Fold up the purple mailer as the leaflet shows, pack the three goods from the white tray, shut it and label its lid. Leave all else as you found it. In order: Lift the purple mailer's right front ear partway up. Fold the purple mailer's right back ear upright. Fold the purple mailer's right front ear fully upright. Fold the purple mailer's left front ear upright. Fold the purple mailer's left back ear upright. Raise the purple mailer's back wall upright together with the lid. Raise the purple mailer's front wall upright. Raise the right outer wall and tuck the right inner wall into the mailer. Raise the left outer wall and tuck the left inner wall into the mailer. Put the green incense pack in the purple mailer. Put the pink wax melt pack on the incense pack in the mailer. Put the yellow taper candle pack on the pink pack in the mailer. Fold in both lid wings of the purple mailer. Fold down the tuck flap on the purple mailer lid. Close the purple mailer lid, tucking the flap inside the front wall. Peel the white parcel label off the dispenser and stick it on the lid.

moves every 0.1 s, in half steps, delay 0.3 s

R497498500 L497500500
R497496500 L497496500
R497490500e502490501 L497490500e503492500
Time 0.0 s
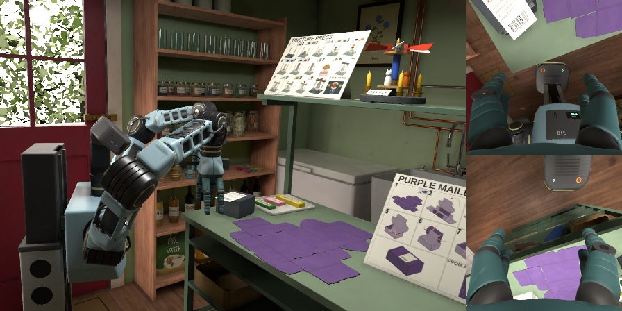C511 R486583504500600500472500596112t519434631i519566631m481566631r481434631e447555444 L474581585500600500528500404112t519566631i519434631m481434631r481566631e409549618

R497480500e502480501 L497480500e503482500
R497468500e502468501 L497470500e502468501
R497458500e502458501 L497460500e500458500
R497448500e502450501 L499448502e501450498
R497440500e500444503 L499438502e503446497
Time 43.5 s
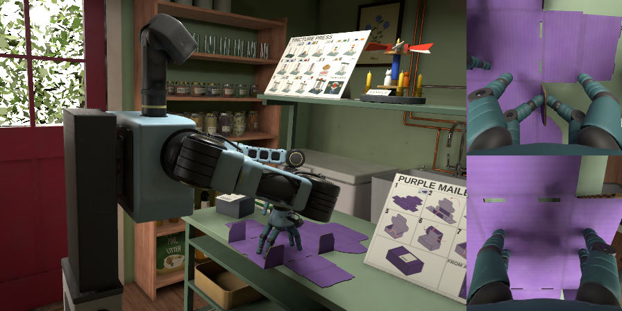C511 R542627529500600500416500446112t518433632i519566631m481566631r481434631e548562454 L544617572478597486445500584098t519558631i519444631m481493627r481507627e480557575

Rr500502501
hold
Ri500497501 L497498497503500497500
L494500492509502487500e475502534
Rm500498501 L488500484518502473500
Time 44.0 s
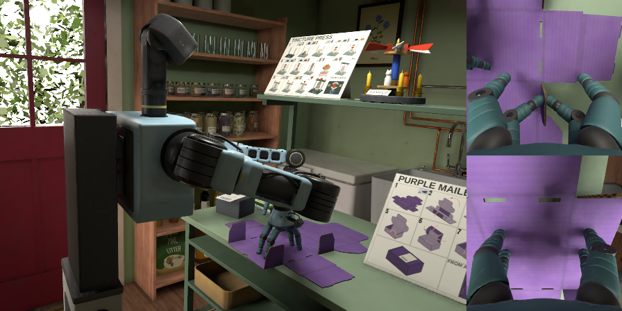C511 R542628529500600500416500446112t518434631i519566631m481566631r481434631e548562454 L544617572478597486445500584100t519558631i519441631m481493627r481507627e480557575

L479502479525502459500
Rt501503501 L470504477532502448500
L466508475534502442500
Rr500502501 L464512474536502441500
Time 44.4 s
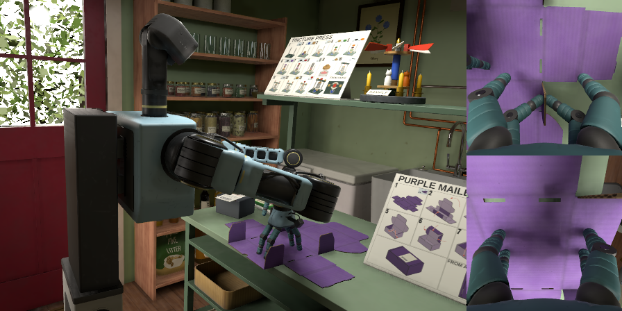C511 R542628529500600500416500446112t518434631i519567631m481566631r481434631e548562454 L544617571485598491446499584100t519558631i519441631m481493627r481507627e476558580

Rt500502501r500502501 L467514474534502445500
Rm500497501 L469518475529502451500
Ri500496502 L467520474
L464524474502500494500
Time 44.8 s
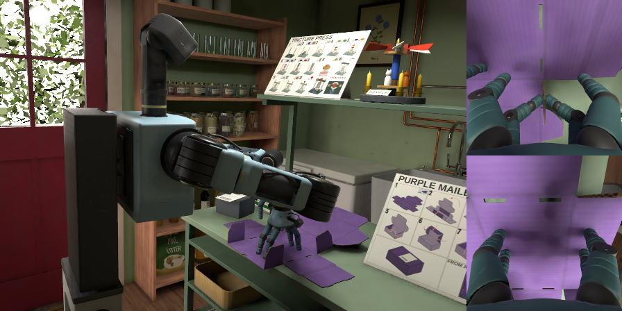C511 R541628529500600500416500445112t519435631i519567631m481567631r481434631e549562454 L540618568516598512446499584100t519558631i519441631m481493627r481507627e461561592

Ri500495502m500496502 L469524478486500522500
Rt500501501r500501501 L473524482475500541500
L481522486473500543500
L486522488480500533500
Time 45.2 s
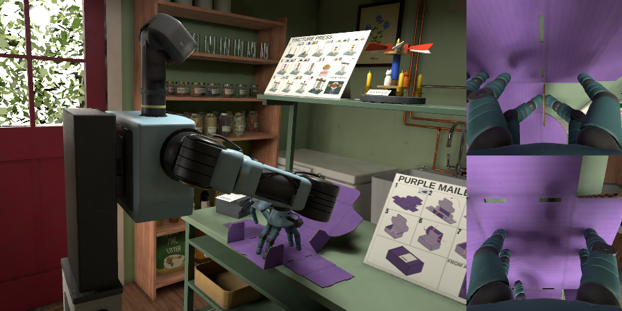C511 R541628529500600500416500445112t518435631i519567631m481567631r481435631e548562454 L535621565536590523446500584100t519558631i519441631m481493627r481507626e453563596

Rt501501500m500496501r500501500 L489526491487500521500
L494528495492500512500e508504494
Ri500495502 L496522499
Rm500496501 L500514500
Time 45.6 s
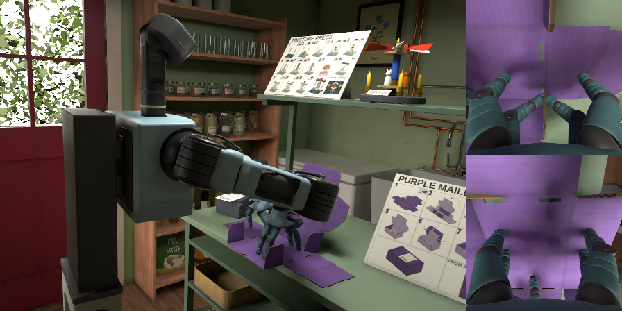C511 R541627529500600500416500445112t518434632i519567631m481567631r481434632e548562454 L531623562519597512446500584100t519558631i519441631m481493626r481507626e456564594

hold
hold
R491478492505502491500m500496502 L500514500t499501501i500499500
R478448483511502481500 L500520500
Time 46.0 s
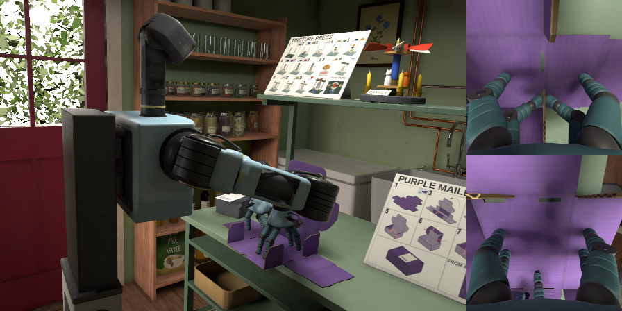C511 R541628529500600500416500445112t519434631i519566631m481566631r481434631e548562454 L530626561513599508446500584101t519558631i519441631m481494626r481507626e457564594

R452428466524500460500i500496501r500501500 Lt499501501
R430430450536498444500t499500500i500501499m500501500r500499500 Li500498500
R414446441545498430500t499499500i500503499m500503499
R408466441549500426500i500504499
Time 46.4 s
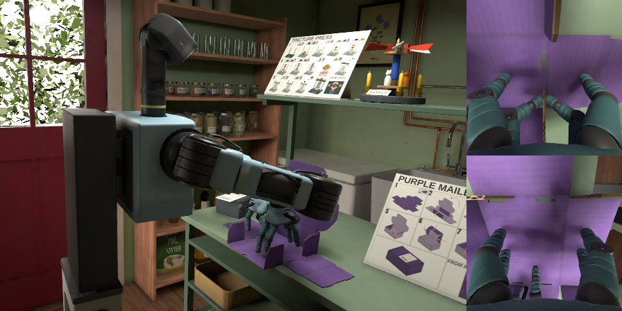C511 R539623528507600504416508446112t519435631i519563633m481563632r481435631e549561452 L530626561513599508446500584101t519559631i519442631m481494626r481507626e457564594

R419496450550500427500i500503499
R435526462549500431500
R457552476544500437500
R479562490537498448500
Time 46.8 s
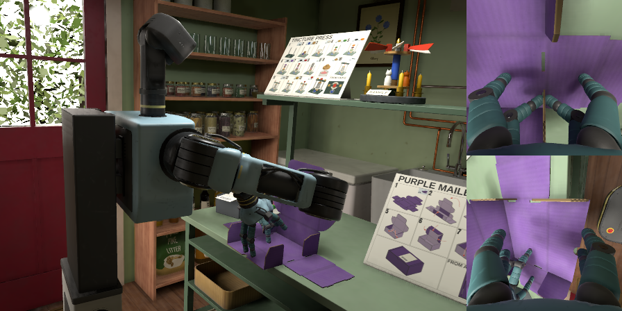C511 R526614518545585527429553453112t518434631i519565632m481565632r481434631e551559445 L530626561512599508446500584101t518559632i519442631m481494626r481507627e457564594

R508554507525498466500
R530538521513498482500
R533512523
R527488518
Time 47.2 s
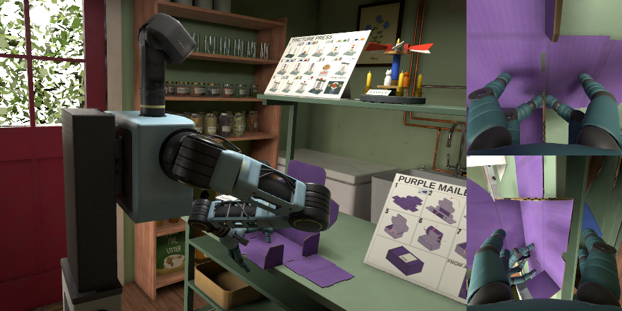C511 R520622515570555545454584470112t518434631i519566631m481565631r481434631e546568454 L530626561512599508446500584101t518559632i519442631m481494626r481507626e457564594

R516468512497500503500
R512456508495500509500
R516450512486500519500
R525448517479500530500
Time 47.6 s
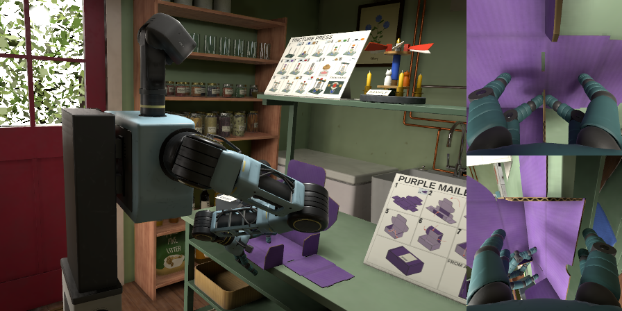C511 R525623518573550548458587473112t518434631i519566631m481565631r481434631e545569455 L530626561512599508446500584101t518559632i519442631m481494626r481507626e457564594

R537452524472500542500m500499500
R546458529465500552500
R552472535460500561500i500497501m500497501
R554484536458500567500
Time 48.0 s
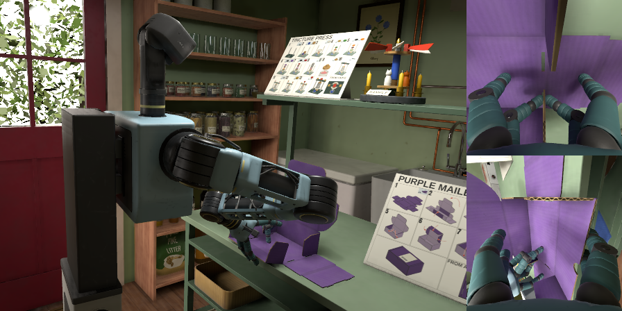C511 R528616520566562543448579466112t518434631i519568630m481568630r481434631e549563452 L530626561512599508446500584101t518559632i519442631m481494626r481507627e457564594

R551500536459500568500i500496502m500496502
R546512532461500567500i500496502
R536528526462500562500i500496502m500495502
R525540519466500558500i500496502
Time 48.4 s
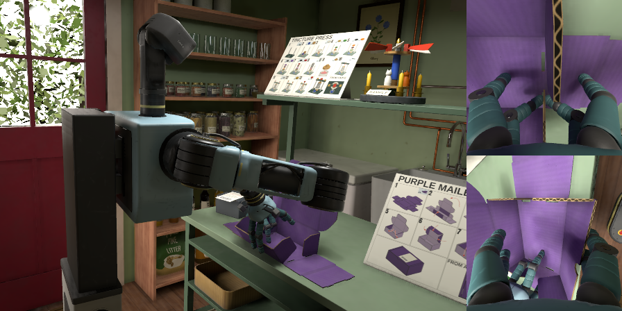C511 R536613525540588524426547451112t518434631i519568630m481568630r481434631e552555446 L530626561512599508445500584101t518559632i519442631m481494626r481507627e457564594

R515552507467500553500i500495502
R507556501471500549500
R503556497480500533500m500496502
R501548498
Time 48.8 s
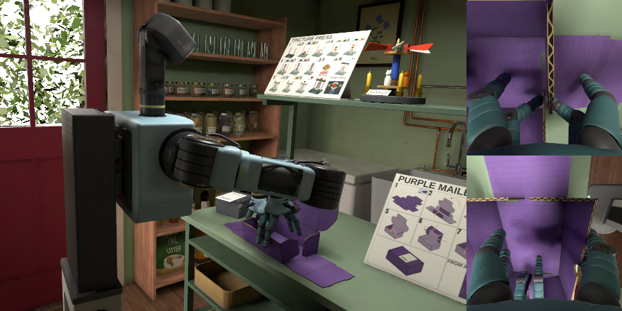C511 R540616528509599505417511445112t518434631i519568631m481567631r481434631e551555451 L530626561512599508445500584101t518559632i519442631m481494626r481507627e457564594

R501534498i500496501
Rm500497501
hold
Rr500501500
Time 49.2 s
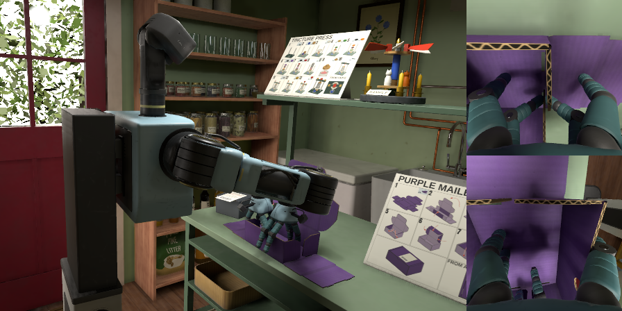C511 R540624528487599492418484446112t518434631i519566631m481566631r481434631e548559457 L530626561512599508445500584101t518559632i519442631m481494626r481507627e457564594

hold
Ri500499501
L500514503
Ri500499501 L499500504
Rt501501500m500498501 L499494504
Ri500498501 Lt501500499i500501500
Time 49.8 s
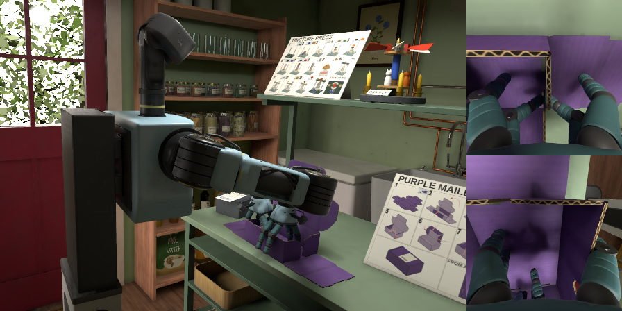C511 R540625528487599492417485446112t518434631i519564631m481565631r481434631e548560457 L530626561512599508445500584101t518559632i519442631m481494626r481507627e457564593

Li500501500
Rt500499499
Rm500498501 L498500499
hold
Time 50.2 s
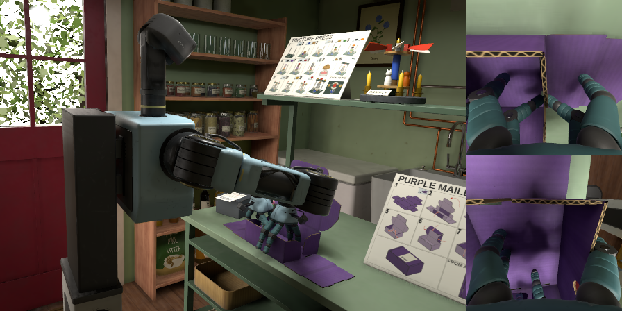C511 R541625528487599492417485445112t519435631i519567631m481566631r481435631e548560457 L530626561512599508446500584103t518559632i519440631m481493626r481507627e457564594

Lt500492500i500506500
Rt500499500 Lt500477501i500516502
Ri500497502 Lt500469501i500518502
Rt500498500r500499500 Lt500473500i500517501
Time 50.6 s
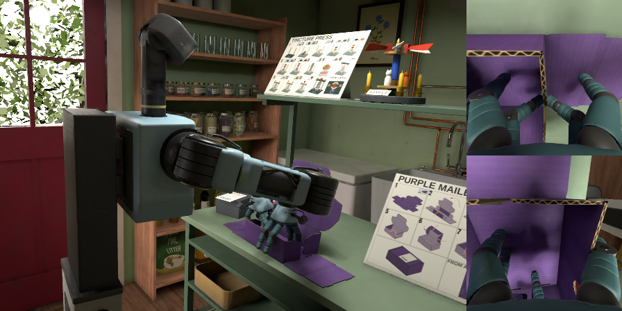C511 R541625528487599492418485445112t519435631i519567631m481566631r481435631e548560457 L530625561513599508446500584101t519559631i519441631m481493626r481507627e457564594

Rr500499499 Lt500477499i500517500
Lt500479498i500517499
Ri500495502 Lt500480497i500517498
Rm500499501 Lt500481496i500517497
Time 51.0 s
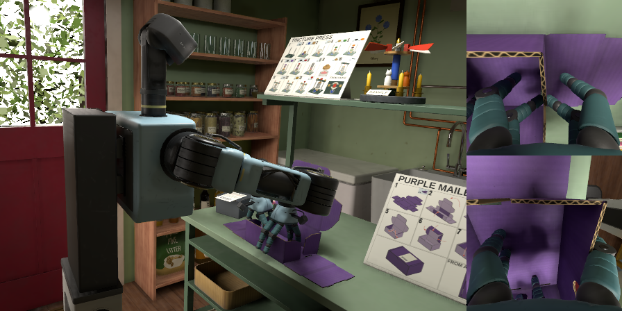C511 R541625528487599492418485445112t519434631i519567631m481566631r481434631e549560457 L530625561513599508446500584052t519528632i519459633m481493626r481507627e456564594

Rr500499500 Li500517496
Li500516496
Ri500496501
Li500513496
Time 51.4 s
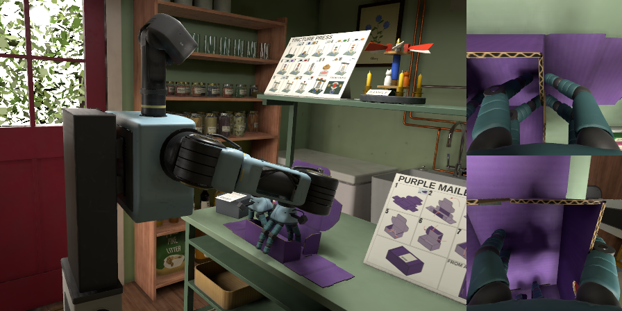C511 R541625528487599492417485445112t519434631i519566631m481566631r481434631e548560457 L530625562513599508446500584010t519505629i519478631m481493626r481507627e456564594

Rr500499500 Lt499497498i500514494
Lt499495497i500514493
Lt499492495i500512494
Ri500499500m500497500 Lt500490494
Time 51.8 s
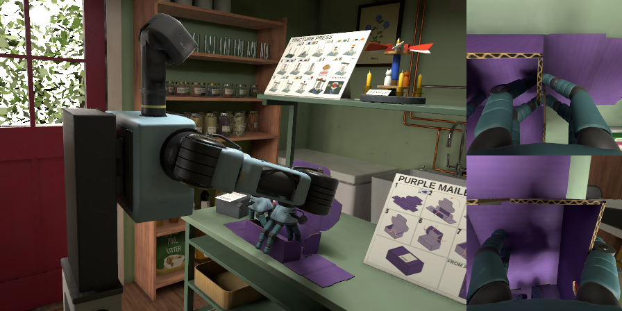C511 R541625528488599492417485445112t519434631i519564632m481567631r481434631e548560457 L530625561513599508446500584000t519502628i519487629m481493626r481507627e456564594

R501518496502502494500i500499500 Lt500488493
R497526495509502484500i500501500 Lt501487493
R495530493513500479500
Rm500498501
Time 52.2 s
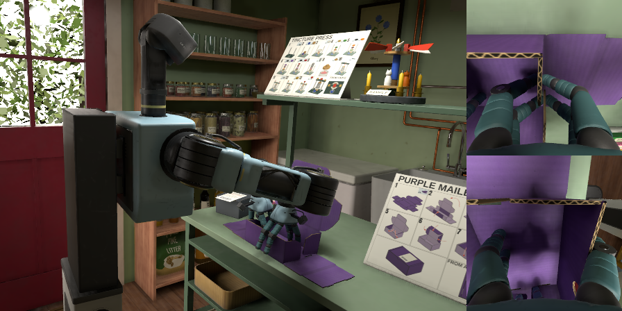C511 R541625528488599492417486445112t519434631i519564632m481566631r481434631e549560456 L530625561513599508446500584000t518502627i519488629m481493626r481507627e456564594

R500520494504500493500
Rm500499501
hold
Ri500498501
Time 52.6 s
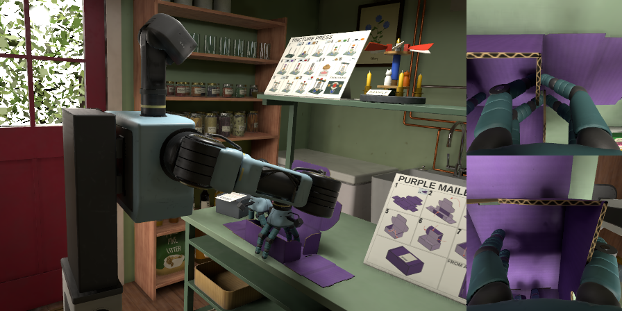C511 R540627528498600499417497445112t518433631i519567631m481565631r481433631e549560453 L530625561513599508446500584000t519500627i519486629m481493626r481507627e456564594

Rm500499501 L501500498t500508504i500496500
Rm500499501r500501500 Lt500519504i500494500
Lt500519504i500492499
Rt501500500m500499501 Lt500518502i500495500
Rr500501501 Lt500506500i500501500
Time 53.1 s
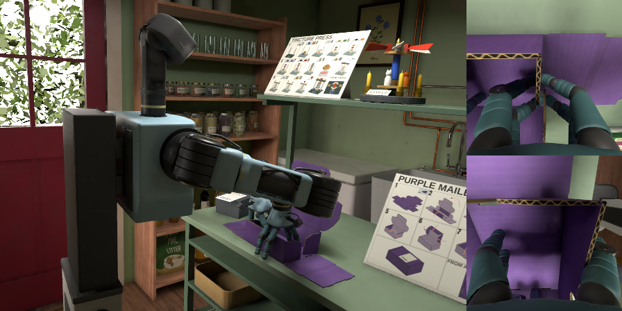C511 R540627528498600499417498445112t518433631i519566631m481566631r481433631e549560453 L530625561513599508446500584001t519502629i519485629m481493626r481507627e456564594

Rt501501500 Lt500499500
hold
Rt500501500r500502501
Rt500501500
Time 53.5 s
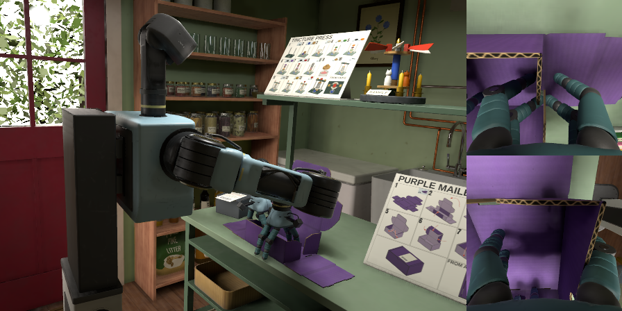C511 R540627528498600499417498445112t519433631i519566631m481567631r481433631e549560453 L530625561513599508446500584025t519521631i519480629m481493626r481507627e457564594

Ri500499500
Rm500498500
Rt500501500
hold
Rt500502501r500503501
Rm500498501
L501508498
L501518498
R501506496i500500501 L500522497
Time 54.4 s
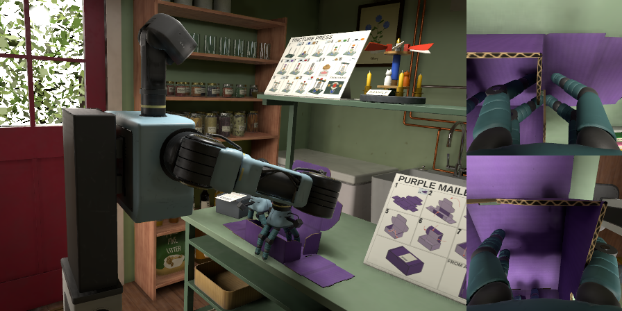C511 R540627528498600499417498445112t519434630i519566631m481566631r481434631e549560453 L530625561513599508446500584019t519518631i519483629m481493626r481507627e457564594

R500494497 L501520498t500499499i500501500
R497488495m500499500 Lt500498500
R494488492t500501501
R491500492t500499500m500501500r500500499 Lt501498502
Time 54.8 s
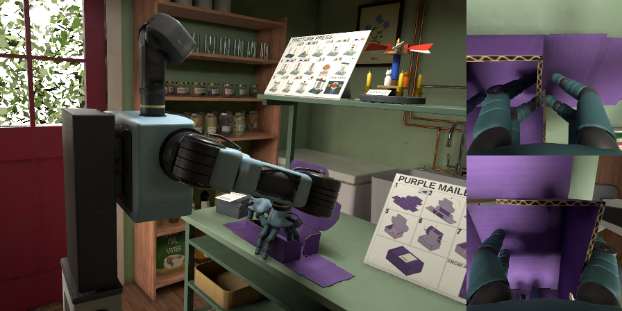C511 R540627527498600499417498445112t519434631i519566631m481565631r481434631e549560453 L530626561513599508446500584018t519517631i519483629m481493626r481507627e457564594

R494518495i500499500r500499500
R497524497r500498500 L503514497t502497502
R501520498m500501500r500498500 L503506497t502498502
Ri500499500 L503504497
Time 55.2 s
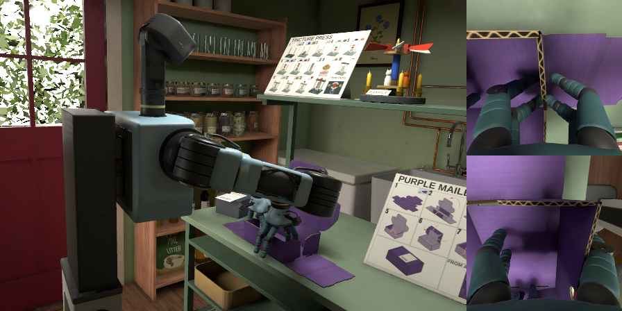C511 R539626526498600499416498445112t519435631i519566632m481565631r481436632e550560452 L530626561512599509446499584017t519517631i519483629m481494626r481507627e457564594

R503514500500500500500r500500499 L501504496
Rm500499500 Lt499500497
Ri500499500 Lt498501495
Rm500498501 Lt497505495
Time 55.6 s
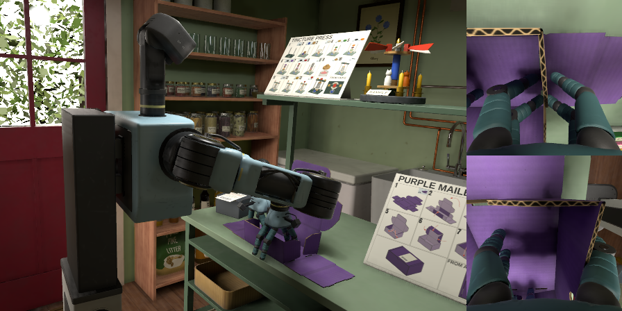C511 R538627526498600499416498445112t519434631i519566631m481567631r481434632e549560452 L530625561512599509446499584017t520517633i519483629m481494626r481507627e457564594

Rm500498501 Lt499501498
Rm500498501r500499500 Lt500495501i500507501
Lt501486500i500511497
Rt499500500 Lt501485499i500512497
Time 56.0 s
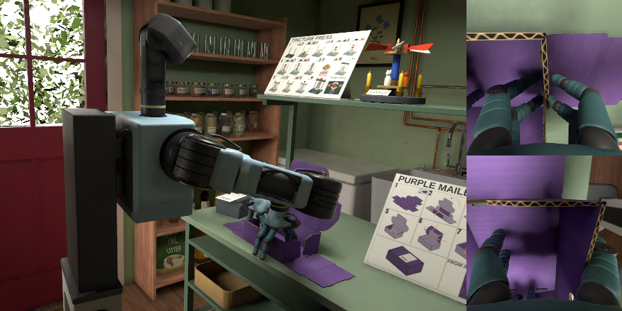C511 R538627526498600499416498445112t519434631i519566631m481567631r481435631e549561452 L530626561512599508446500584019t518518628i519483629m481494626r481507627e457564594

Rm500498501r500499500 Lt500487497i500513495
Ri500501500m500497501 Lt500490498i500512496
Lt500485495i500513495
Rr500498500 Lt500482493
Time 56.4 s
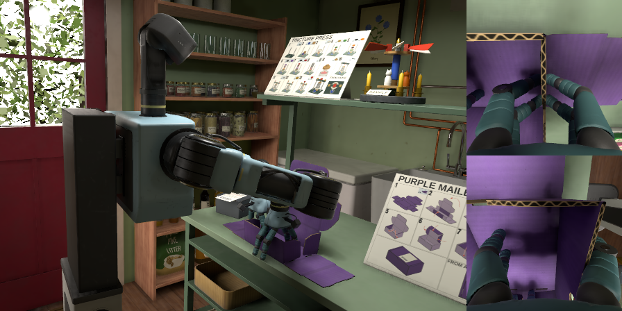C511 R538627526499600499416498445112t519434631i519565631m481567631r481434631e550561452 L530626561513599508446500584000t519507629i519491628m481494626r481507627e457564594

hold
Rt500499499i500499500
Rr500498499
Rm500499500 Li500516493
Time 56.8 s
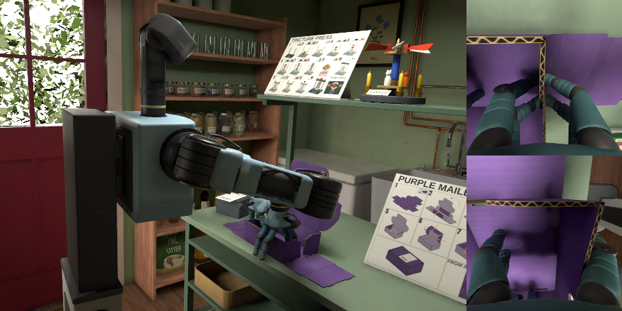C511 R538627526499600499416499445112t518434631i519567631m481565631r481434631e550561452 L530626561513599508446500584000t518503630i519490630m481494626r481507627e457564594

Rt500499500m500501500
R501510498m500501500
Ri500500501
hold
Rt500512500i500499500r500511500 L500508500499500504500
Ri500499500r500512500 L500518503496500507500
R500500497t500513500r500512500 L500522503495500509500
R494480495t500514501r500513501e504484501
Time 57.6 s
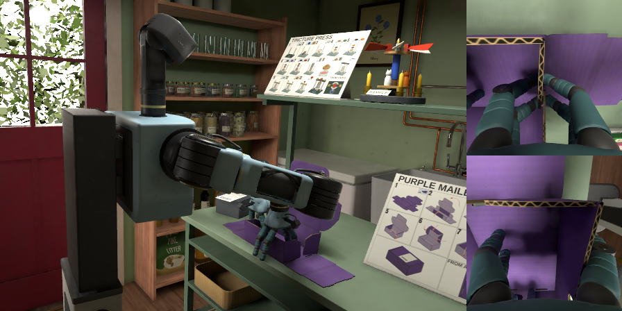C511 R538627526499600500416499445112t519434631i519566631m481566631r481434631e550561452 L530626561513599508446500584000t518502630i519489630m481494626r481507627e457564594

R497452492t500514501r500514501
R502420491500500500500t500513500r500513500
R510402485502502501500t500511500r500511500
R518396479502508504500t500505500r500510500
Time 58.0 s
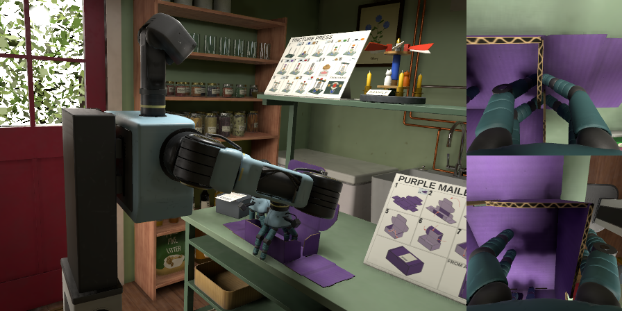C511 R538626526499600499416499445100t519449631i519565631m481566631r481446631e550560452 L530626561509599506446500584000t518502630i519489630m481494626r481507626e457564593

R530408468502522513500t500504500r500505500
R545430454505544525500r500504500
R557456444507560538500t500512498i500481504m500481504r500516498
R562480438509570545500t500501500i500495500m500496500r500502500
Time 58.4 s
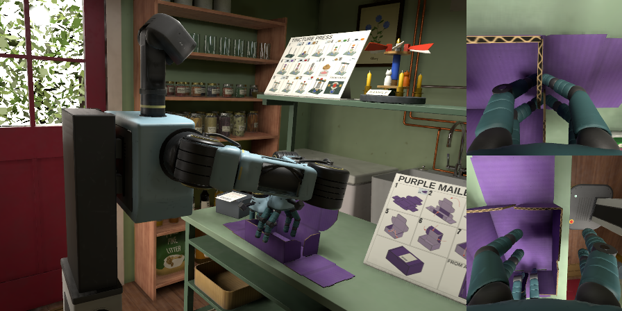C511 R540610523498600500415498447089t519460631i519565631m481566631r481459631e552553448 L530626561509599506446500584000t518502630i519489630m481494626r481507626e457564593

R565496437509572545500i500490499m500491499
R565502437509574545500i500495498m500496498e490508411
R564504439507574546500i500492498m500493498
R561506439507574546500t500499500i500490499m500491499
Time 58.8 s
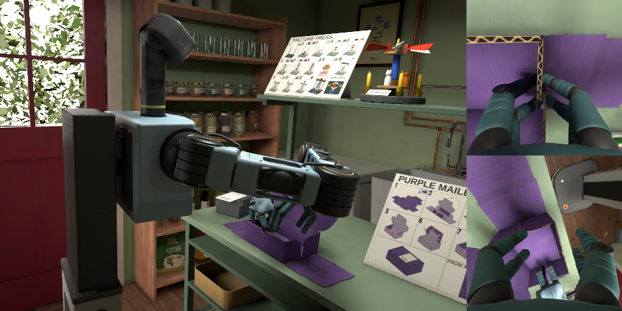C511 R549602514478597509404481478074t519466630i519556633m481557633r481467631e553552435 L530626561509599506446500584000t518502630i519489630m481494626r481507626e457564593

R562508438509574545500i500489500m500490499
R564510436509574545500i500489500m500489500
R566518436509574545500i500495500m500490500
R569528436509572545500i500495500m500495500
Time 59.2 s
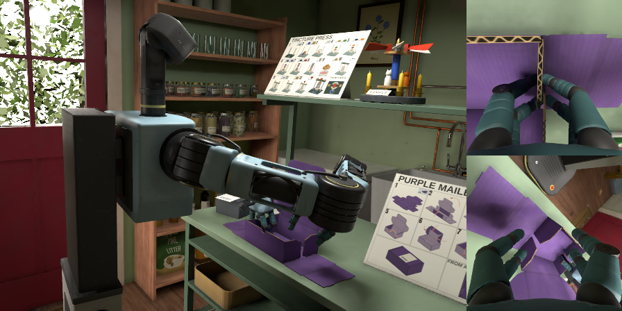C511 R559603504461588527412455518069t519462631i519548631m481549631r481462631e551554420 L530626561509599506446500584000t518502630i519489630m481494626r481507626e457564593

R568546440507566541500t500502500i500496500m500497500r500503500
R560566449508556533500t500499500i500497500m500498500r500499500
R543576463504540522500r500499500
R523572480502522513500t500499500
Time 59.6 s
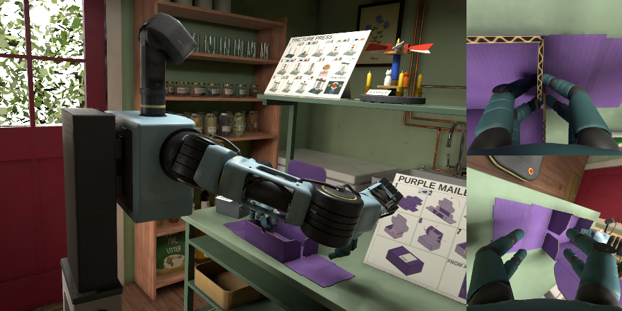C511 R570606493456574550442434547062t519462631i519540631m481540631r481462631e546556409 L530626561509599506446500584000t518502630i519489630m481494626r481507626e457564593

R509554492
R500532500
hold
L499518502499500502500
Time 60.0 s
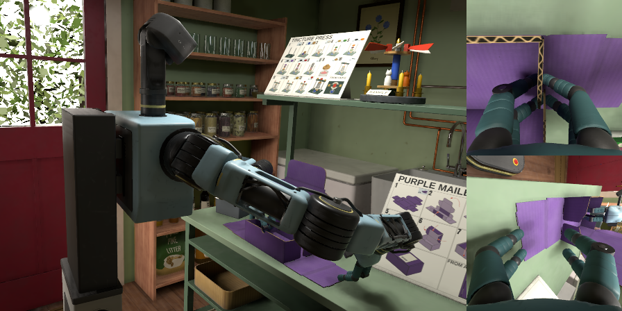C511 R577617487459567562463426555060t519462631i519538631m481539631r481462631e543561406 L530626561509599506446500584000t518502630i519489630m481494626r481507626e457564593

hold
hold
hold
hold
R500500503
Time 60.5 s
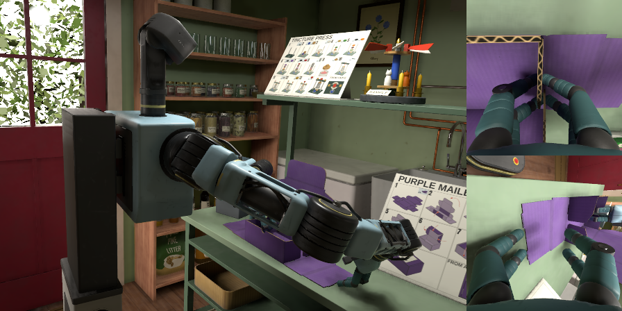C511 R577620487459567562463426556060t519462631i519538631m481539631r481462631e543562406 L530626561509599505446500584000t518502630i519489630m481494626r481507626e457564593

R502500504
hold
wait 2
R495504512e505498507
R489508522e506496508
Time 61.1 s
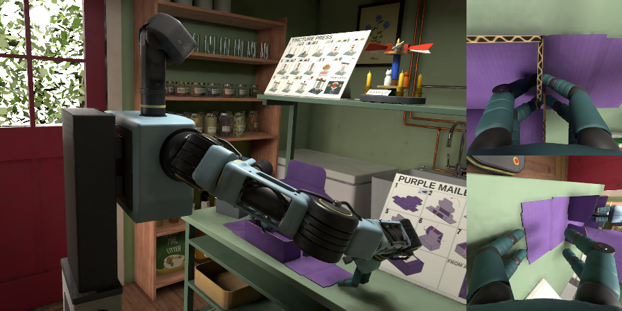C511 R577620488459567562463426556060t519462631i519538631m481539631r481462631e543562407 L530626561509599505446500584000t518502630i519489630m481494626r481507626e457564593

R486508528500498500500e505502512
R486504525e503502508
R491496516502500501500
R494492510503500503500
R495484509505500504500r500502500
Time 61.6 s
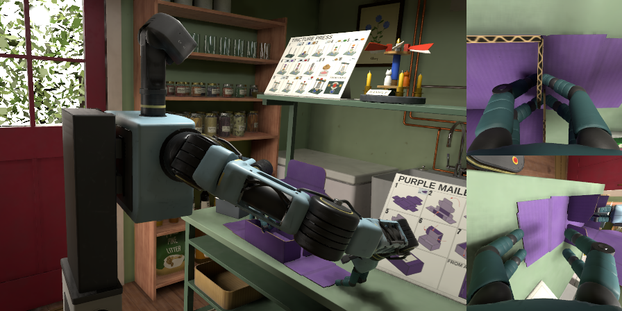C511 R576621490459567562463426556060t519462631i519538631m481539631r481462631e544562408 L530626561509599505446500584000t518502630i519489630m481494626r481507626e457564593

R493474508507500504500t500503500
R492462512509500505500r500504500
R490454515510500506500t500505500r500505500
R485450524509500508500t501506500r500506500
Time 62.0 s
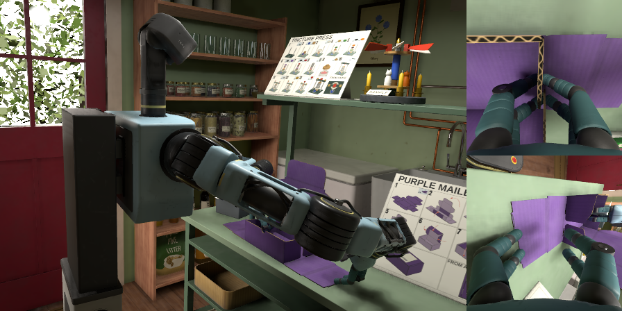C511 R576620491458566562463425555063t518459631i519538631m481539631r481459631e544562408 L530626561509599506446500584000t518502630i519489630m481494626r481507626e457564593

R479452530508500507500t501507500r500507500
R476456537t501507500r500507500
R472464542t501507501r500507500
R470472543506498502500t501506501
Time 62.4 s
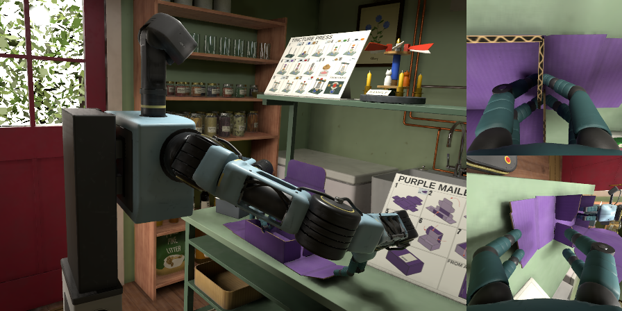C511 R575614492457563564465423553063t518458631i519538631m481539631r481458631e544560406 L530626561509599506446500584000t518502630i519489630m481494626r481507626e457564593

R474482536503498500500r500503501
R492498512490500494500t501500501
R510514485473500482500r500499501
R522536466454500471500t501497500r500497500
